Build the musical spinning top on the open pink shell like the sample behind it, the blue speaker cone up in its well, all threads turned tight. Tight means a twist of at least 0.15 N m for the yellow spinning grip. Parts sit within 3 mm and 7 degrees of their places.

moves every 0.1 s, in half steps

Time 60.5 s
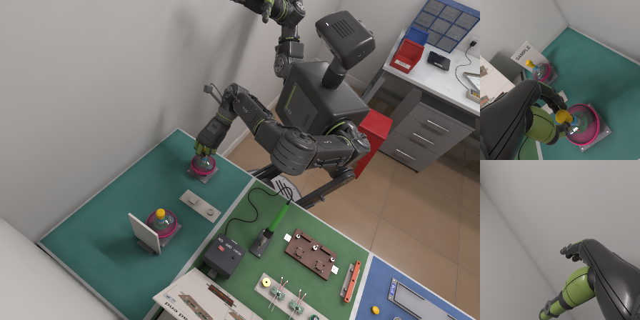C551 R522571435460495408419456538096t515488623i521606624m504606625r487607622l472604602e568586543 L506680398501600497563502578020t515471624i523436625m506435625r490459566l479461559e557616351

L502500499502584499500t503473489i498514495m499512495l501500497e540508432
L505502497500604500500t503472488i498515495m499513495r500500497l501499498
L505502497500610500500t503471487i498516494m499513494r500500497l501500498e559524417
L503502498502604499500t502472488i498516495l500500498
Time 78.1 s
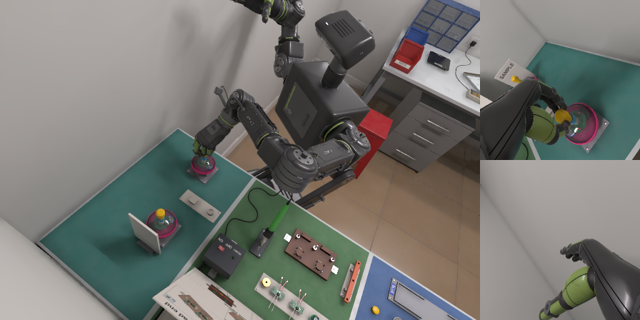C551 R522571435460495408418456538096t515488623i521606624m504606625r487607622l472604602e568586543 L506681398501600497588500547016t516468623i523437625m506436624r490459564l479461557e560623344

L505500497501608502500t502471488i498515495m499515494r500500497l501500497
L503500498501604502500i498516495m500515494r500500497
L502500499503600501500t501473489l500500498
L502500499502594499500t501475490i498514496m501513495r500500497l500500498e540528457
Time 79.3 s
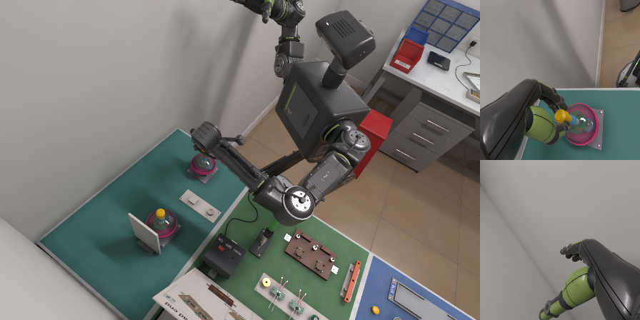C551 R522571435460495408419456538096t515488623i521606624m504606625r487607622l472604602e568586543 L506681398499600498495498400017t516469624i524438625m506436625r490458556l478459551e565647332

L500500500500600500500t500481493i498509497
L502500499502560499500t500481494
L503500501499522498500t500482494
hold
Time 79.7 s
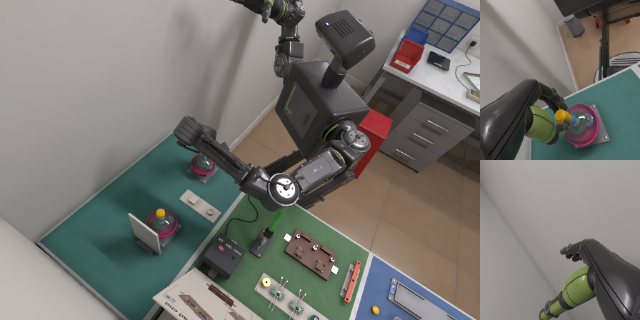C551 R522571435460495408419456538096t515488623i521606624m504606625r487607622l472604602e568586543 L506681398499600499458499409017t516469624i523438625m506437625r490458556l478458551e557648342

hold
L502500499500498500500t500487496i499506498m500506497
L502498499500496500500t500496499i500502499m500502499
L502496499500494500500t500501500i500499500m500499500
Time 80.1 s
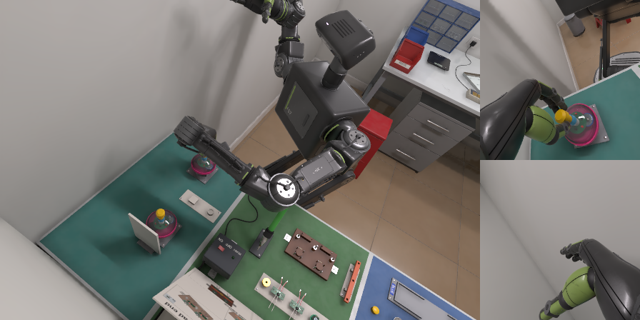C551 R522571435460495408419456538096t515488623i521606624m504606625r487607622l472604602e568586543 L506681398499600499460498408018t516470624i524437625m506436625r490458556l478458551e557648342

L502496499500488500500t500503500i500497500m500497500
L503496501500454500500t500503500i500496500m500496500e528496464
L504498500500414500500
L503498498500396500500
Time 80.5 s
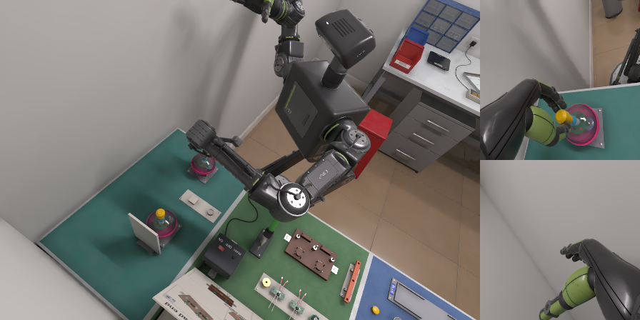C551 R522571435460495408419456538096t515488623i521606624m504606625r487607622l472604602e568586543 L506681398500600497503497400025t515473624i524433625m506432625r490458556l478458551e563647335

L504498500501394502500t500501500r500501502l500501501e560476444
L504496503501402502500i500499500r500501504l500501503
L504496503501410502500t500502500l501502506
L501496502501414502500i500499500r500501507
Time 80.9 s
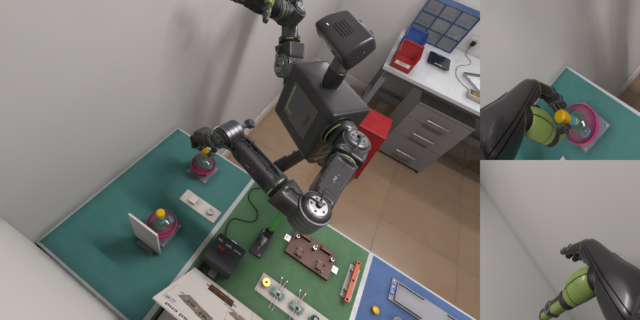C551 R522571435460495408419456538096t515488623i521606624m504606625r487607622l472604602e568586543 L507681398500600496568497427027t515474624i524432625m506432625r490459560l478460555e573641326

L501498502502414499500m500499500r500501505l500500502
L501498502502412499500r500501505l500500502e490480510
L501498502500408500500
L498498501500404500500
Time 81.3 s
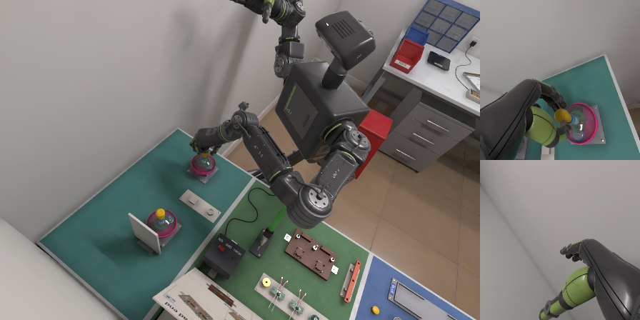C551 R522571435460495408419456538096t515488623i521606624m504606625r487607622l472604602e568587543 L506681398500600497599499486028t515475624i524432625m506431625r490460566l478461558e572636327

L498498501500400500500l500500502
L498498501497394499500e437474572
L498498501497392499500e437472581
L501498502499394498500t500499500i500501500m500502500l501500501e447454586
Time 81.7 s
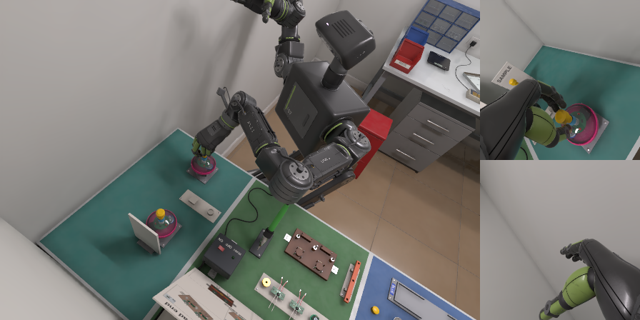C551 R522570435460495408419456538096t515488623i521606624m504606625r487607622l472604602e568586543 L506680398500600498586501552028t515475624i524432625m506431625r490460566l478461559e559631341

L502498499497426499500t500495500i500502500l501500500e470450565
L502496499497466499500t500499500i500501500e489464534
L503498498499490498500t500497500i500504500m500504500
L503498496500496500500t500497500
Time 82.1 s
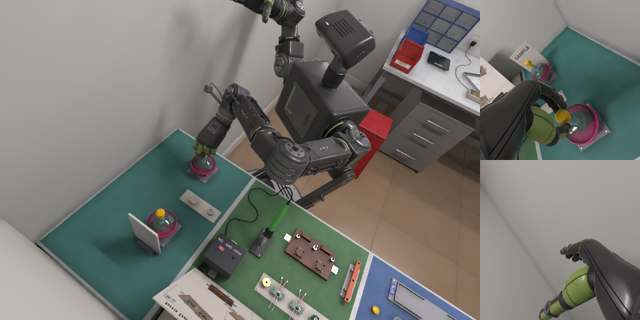C551 R522571435460495408419456538096t515488623i521606624m504606625r487607622l472604602e568586543 L506680398500600497563502577024t515472624i524434625m506433625r490460566l479461559e555624349

Li500504500m500504500
L502500499499504498500t500499500i500500501m500500501
L503500501501540497500t501490497i499504499m500505498r500500499l500500499
L503502501502582499500t502478492i498511496m499511495r500500497l500500497e540506437
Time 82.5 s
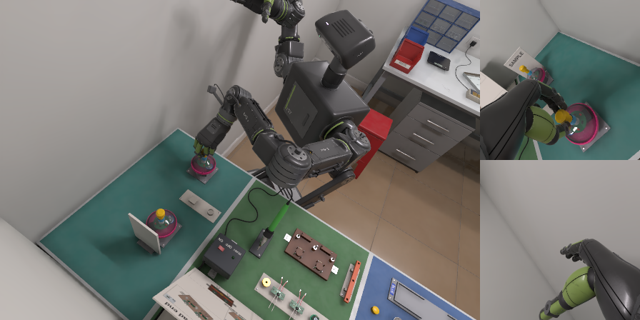C551 R522571435460495408418456538096t515488623i521606624m504606625r487607622l472604602e568586543 L506680398501600497577501564018t516469623i524436625m506436625r490460565l479461559e557624347

L503502498501604502500t502471488i498515494m499515493
L505502497501608502500t502473489r500500497e561520420
L503502498502604499500t502472489i498515495m500515494r500500497l501499498
L503502498502600499500t501474489i498514495l501499498e552520446
